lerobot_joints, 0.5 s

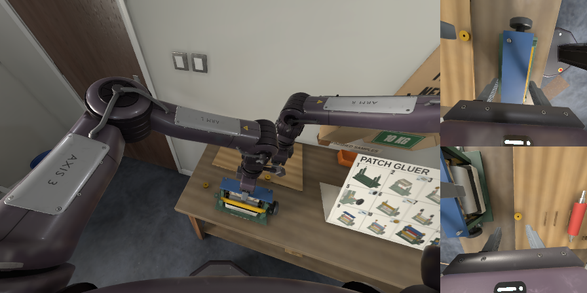R joints 115 39 -128 97 -66 16 -107, 510 -229 942, 0 0 -100, 95 -30 0, 52. L joints 104 -7 -110 87 -69 15 77, 408 -104 928, 0 0 -100, -95 30 0, 67. Torso joints 740. Base. Camera 137 -3 1451, 69 0 -73, 0 -100 0
{"right_j1.pos": 114.8, "right_j2.pos": 38.8, "right_j3.pos": -128.0, "right_j4.pos": 97.1, "right_j5.pos": -65.8, "right_j6.pos": 16.2, "right_j7.pos": -107.2, "right_grip.pos": 48, "left_j1.pos": 104.0, "left_j2.pos": -7.2, "left_j3.pos": -110.1, "left_j4.pos": 86.8, "left_j5.pos": -68.8, "left_j6.pos": 14.9, "left_j7.pos": 76.8, "left_grip.pos": 61, "t1.pos": 739.6, "forward.pos": 0.0, "left.pos": 0.0, "turn_left.pos": 0.0}

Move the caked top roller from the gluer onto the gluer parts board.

{"right_j1.pos": 114.9, "right_j2.pos": 38.9, "right_j3.pos": -128.1, "right_j4.pos": 97.2, "right_j5.pos": -65.8, "right_j6.pos": 16.2, "right_j7.pos": -107.1, "right_grip.pos": 48, "left_j1.pos": 103.4, "left_j2.pos": -7.2, "left_j3.pos": -110.5, "left_j4.pos": 86.6, "left_j5.pos": -68.4, "left_j6.pos": 14.3, "left_j7.pos": 76.7, "left_grip.pos": 36, "t1.pos": 739.5, "forward.pos": 0.0, "left.pos": 0.1, "turn_left.pos": 0.0}
